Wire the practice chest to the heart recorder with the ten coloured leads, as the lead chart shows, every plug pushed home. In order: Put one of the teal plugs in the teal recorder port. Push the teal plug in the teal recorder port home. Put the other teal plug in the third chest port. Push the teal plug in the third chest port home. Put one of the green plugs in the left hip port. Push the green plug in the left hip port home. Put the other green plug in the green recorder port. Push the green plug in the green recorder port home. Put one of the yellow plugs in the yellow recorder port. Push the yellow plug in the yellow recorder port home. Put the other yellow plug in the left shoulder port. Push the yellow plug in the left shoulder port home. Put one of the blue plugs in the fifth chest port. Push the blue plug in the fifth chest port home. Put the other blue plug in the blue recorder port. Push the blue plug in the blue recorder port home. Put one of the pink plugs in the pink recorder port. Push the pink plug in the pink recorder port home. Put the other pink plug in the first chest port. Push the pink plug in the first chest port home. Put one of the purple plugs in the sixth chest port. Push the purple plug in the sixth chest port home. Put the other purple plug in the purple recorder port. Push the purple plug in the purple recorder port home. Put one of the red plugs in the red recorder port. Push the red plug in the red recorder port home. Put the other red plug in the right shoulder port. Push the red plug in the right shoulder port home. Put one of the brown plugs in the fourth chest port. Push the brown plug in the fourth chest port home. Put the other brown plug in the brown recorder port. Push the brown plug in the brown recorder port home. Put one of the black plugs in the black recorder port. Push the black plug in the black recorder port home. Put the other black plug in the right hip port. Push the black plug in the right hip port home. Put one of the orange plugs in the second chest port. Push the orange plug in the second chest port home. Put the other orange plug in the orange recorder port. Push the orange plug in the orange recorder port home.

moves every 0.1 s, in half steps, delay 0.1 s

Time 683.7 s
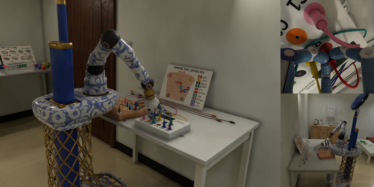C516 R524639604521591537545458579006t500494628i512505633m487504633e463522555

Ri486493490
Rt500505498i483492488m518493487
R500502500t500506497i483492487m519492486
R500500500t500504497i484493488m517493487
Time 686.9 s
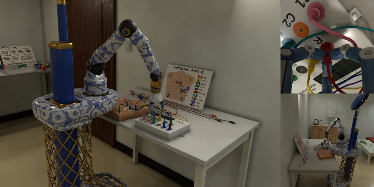C516 R525639605500600500549500587007t500488632i511506632m490505632e483509585

Rt500512492i483490486m516491487
R500502500
R500506500t500513491i482490485m517491486
R500510500t500514490i481489484m518490484
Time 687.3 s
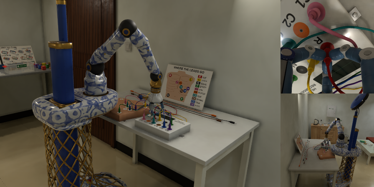C516 R525639605500600500549500587007t500489632i510506632m490505632e483509585

R500514500t500515489i479488481m520489482
R500516500t500516488i478487480m521488480
R500518500
R500518500i478487480
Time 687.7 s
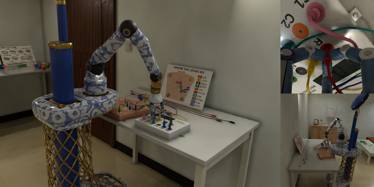C516 R525640605500600500549500587007t500489632i510506632m490505631e484510585

R500512500
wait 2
R500510500t500514489i480488482m519489483
R500506500t500506495i490494491m510495492
R500504500t500495500i502501499m497502499
Rt500492501i507504501m493505501
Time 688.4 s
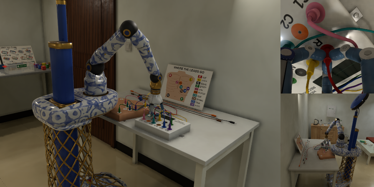C516 R525641605500600500549500587007t500488631i510506632m490505631e484510585

R500502500t500491502i508504502m491506502
Ri507504502
Rt500498501i503502501m497501501
hold
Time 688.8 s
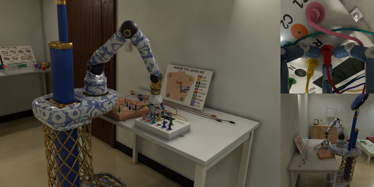C516 R525641605500600500549500587025t500479633i518510633m482511632e485511585

Ri499500500m501499500
R500488500
R500466500m501500500
R497442497499506501500
R493422490497516503500
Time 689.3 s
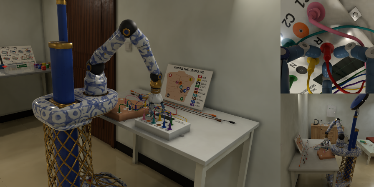C516 R525638605500600500549500587024t500480633i517510633m482510632e482508585

R490420507496524504500e452456519
R488434542494532506500e474464539
R490456575493536507500t500505500i496497500m504498500e497476554
R489474595493536507500
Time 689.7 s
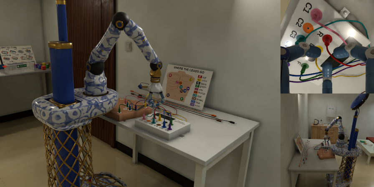C516 R523622607498600496563504577024t500480633i517510633m483510633e473499590

R489486600494536508500t500505500i496497500m504497500
R489494603496536510500t500501499i497499499m502498499
R491500605496536510500t500503498i495497497m505497497
R489502603496536510500t500501499i498499499m501500499
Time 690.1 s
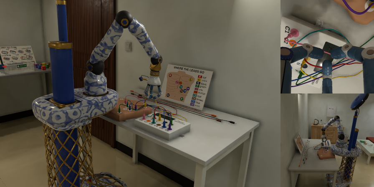C516 R520618628490599493581512557014t500485633i513507633m487507632e478498603

R489500603497534508500t500503499i496498498m504498498
R489500603497534508500t500500501i502501502m499501502e535522544
R489500603497536508500e534524543
R489502603500536508500
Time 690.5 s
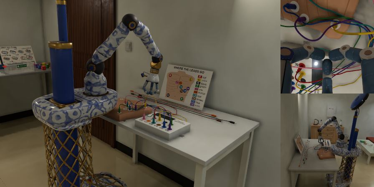C516 R517618651481598493592520533008t500487632i510506631m490506631e486502614

R489502603501536510500
R489500600501536510500
R489500600501536510500
R489500600501536510500
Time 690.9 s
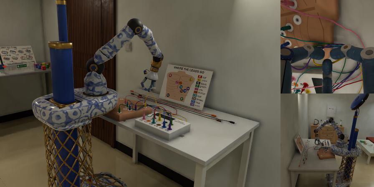C516 R515618673473596498596528507012t500486633i512507633m488507633e492508625

R489502600503536509500
R491508599503534509500
R489516598506534509500e521538541
R491524593506536509500e520540537
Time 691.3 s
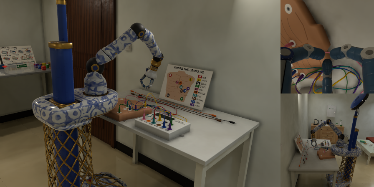C516 R512619696466594506592535481012t500486633i512507633m488507633e496514637

R491534590506538509500e518542538
R489544589507536507500
R491550585507536507500
R491554582507536507500
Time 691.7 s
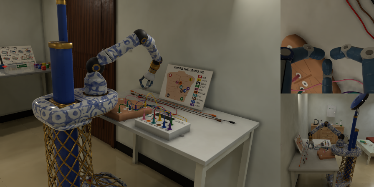C516 R509626716462591518581542459012t500486633i512507633m488507633e500524646

R490552578508534506500
R491546571508532503500
R495538558507526501500
R495528544507520501500
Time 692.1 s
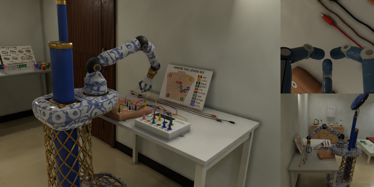C516 R507637734463588531566548442012t500486633i512507633m488507633e501534655

R498518527504512501500
R501508510503506500500
hold
hold
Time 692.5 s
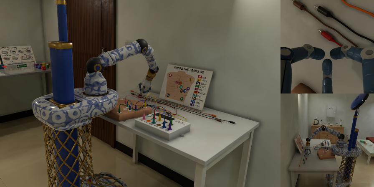C516 R506641740465586536559550437012t500486633i512507633m488507633e501538658

hold
hold
R489510514500496500500
R479524530499494499500
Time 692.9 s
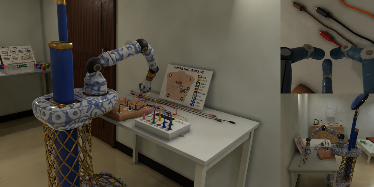C516 R506641741465586537559550437012t500486633i512507633m488507633e501538658

R473534541500494497500
R471538539501494499500
R480532525
R491522511500498500500
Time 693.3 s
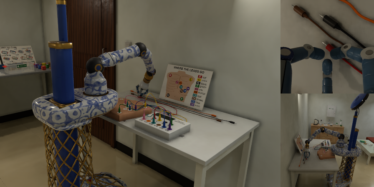C516 R500649749464587535562550440012t500486633i512507633m488507633e499545666

R499518501
R499516499
R499510499
R496506496i499501500
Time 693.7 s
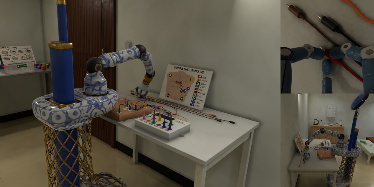C516 R500652749464587535562550440012t500486633i513506632m488506632e499548667

R486504486
R478500477i498502500e507482482
R473498473e507478479
R475500474t500497500i501502500m498502500
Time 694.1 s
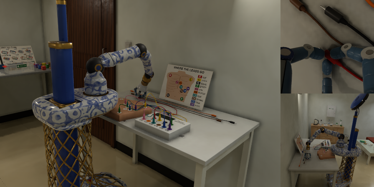C516 R496653746464587535562550440013t500486633i513507633m487507633e500546666

R486502483501500501500t500494500i505504499m495504499
R499502493504500504500m494504499
R501502499506500506500i504502500m497502500
R501502499506500506500
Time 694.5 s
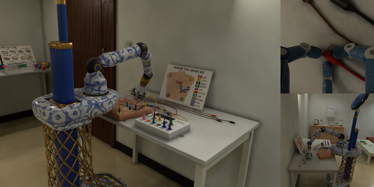C516 R494653743463585537562552441023t500481633i517511632m483510632e501544662

R501502499506500506500i501499500
R501504499506500506500
Rm500500501
Ri500500501
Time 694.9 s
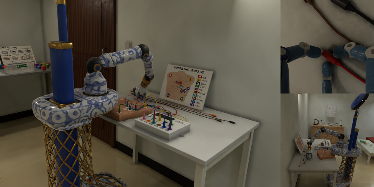C516 R494653743460583540559556443023t500480633i518509632m483509632e504547659

Ri500501501
hold
R500504500501498501500t500503500i497500500m503500500
R500504500501486501500t500505500i495498500m505498500
R500506500500478500500t500505500
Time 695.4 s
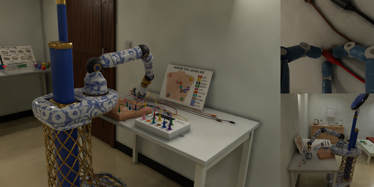C516 R494653742459582539560557444021t500482633i517509633m484508632e504548659

R499506501499484501500t500504500i496498500m505499500
R497508500t500504500i496498500m505499500
R499508499500498500500t500499500i499501500m501501500
R499506499t500501499i497500498m503500498
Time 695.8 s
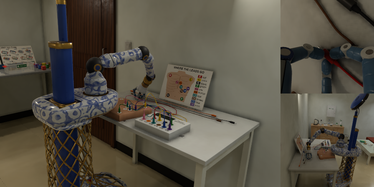C516 R494653742455582535565557450012t500486633i513506633m488506633e504550661

R497498500t500502498i496499497m504499497
R499488499t500503498
R497472497i495498497m505499497
R496460493
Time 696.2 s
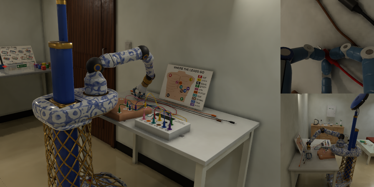C516 R494652742455582535565557450011t500487631i513506632m488505632e504549661

R496456493
R496460493i495499497
R496476496
hold
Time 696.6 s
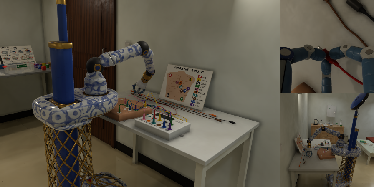C516 R493643741455582535566557450010t500488630i513506632m488505632e503542658

hold
hold
R492482486493500490500
R482462473485500479500
R472448463478500472500t500500501e433398515
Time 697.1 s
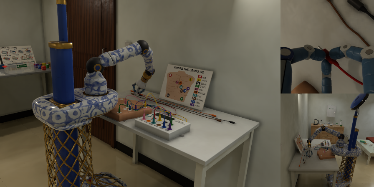C516 R493642739457584533567554449010t500488630i513506632m488505632e501538658

R469444457473500467500i494499497e414394521
R468446453471500464500e398400525
R465450450471498464500m506499496
R465458447471498464500
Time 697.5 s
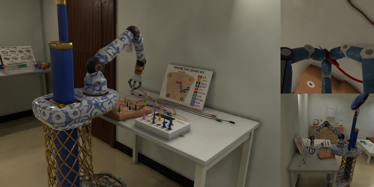C516 R487631730478596517576527441010t500488631i512506632m488505632e484516662

R464466446471500462500
R461474443471500462500
R457482439469500463500
R457492436469500463500
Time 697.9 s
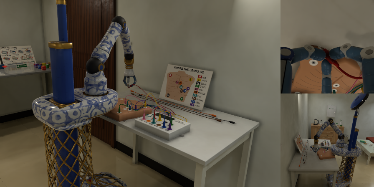C516 R479624717505600497579494440010t500488631i512506632m488506632e462503665

R457498436471500462500
R457502436471500462500
R459510442472500463500e439516535
R475532463475500469500
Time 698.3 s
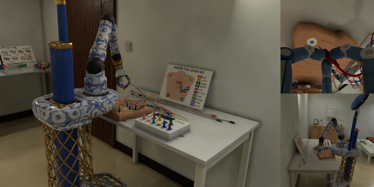C516 R471623702531592477573461444010t500488631i512506632m488506632e444500669

R489554486482500476500
R497558497489500486500
R499544499i494499496
R501524499
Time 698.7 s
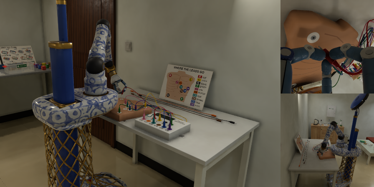C516 R468633697546581465565442451010t500488631i512506632m488506632e436510681

hold
R499500501
hold
hold
hold
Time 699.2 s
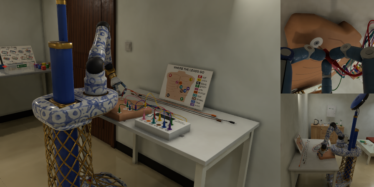C516 R468636697546581465565442451010t500488631i512506632m488506632e436512683

R499504501
R500508503
R500510503
R501508499
R501506493i494500496
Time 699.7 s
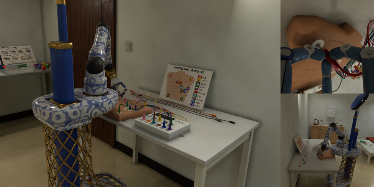C516 R468637698546581465565442451010t500488631i512506632m488506632e436513684

R501506490
hold
R500504497
R500502500m506499497
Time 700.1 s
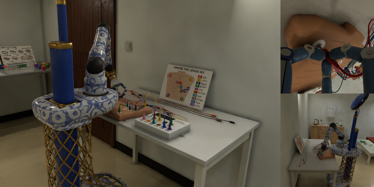C516 R468638696546581465565442451010t500488631i512506632m488506632e436514685

hold
hold
hold
R497500503506500509500t500502499i491497494m509497494
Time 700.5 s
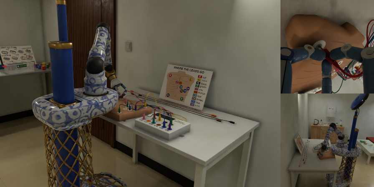C516 R468639696546581465565442451010t500488631i512507632m488506632e436514685

R494500506513500516500t500505497i488495491m513495491
R493498504517500520500t500506496i489494492m512494491
R493500507514500520500t500504497
R496504504510500513500i488494492
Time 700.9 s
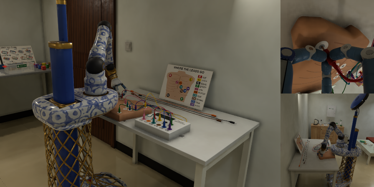C516 R467639697538588471570452447008t500491629i512506631m488505632e439510681

R499506501t500502499i488495492m512496492
R500508500
R500508500
R500508500
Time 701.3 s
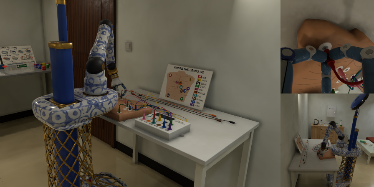C516 R466640698534591475572458445008t500491629i512506631m488505631e441509680

Ri487496492
hold
hold
R501502499t500501500
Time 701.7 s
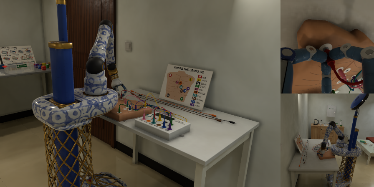C516 R466640698533591475572458445008t500491629i512506631m488505631e441509680

R503502497m513496491
R503504497
R503504497
R501506499i486497491
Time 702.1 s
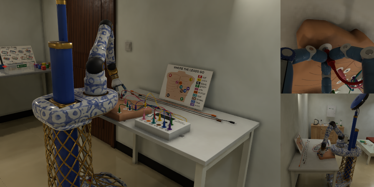C516 R466640698533591475572458445008t500491629i512506631m488505631e441509680

R501506499
Rm513497491
hold
hold
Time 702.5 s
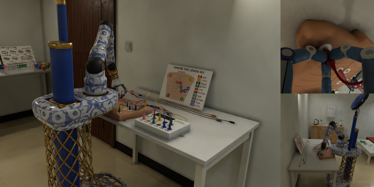C516 R467641698533591475572458445008t500491629i512506631m488505631e441509680

R501502499t500506497i481493485m519494485
R501500499i483493487m517493487
Rt500502499i494498496m506498496
Rt500499500i500501500m499500500
Rt500498500i501501500m499501500
Rt500497500i502501500m498501500
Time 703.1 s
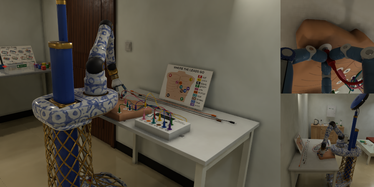C516 R467641698533591475572458445008t500491629i512506631m488505631e441509680

Rt500497500i502501500m498502500
Ri502501500
hold
Rt500498501i500501500
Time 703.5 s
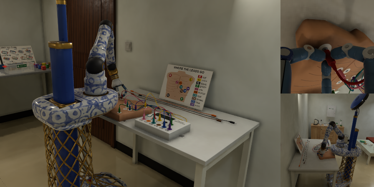C516 R467641698533591475572458445014t500487629i514507631m486507631e441509680

Rt500497502i500501501m499501501
R500498500500500503500t500496503
R501496499510500513500m500502501
R503496497518500524500
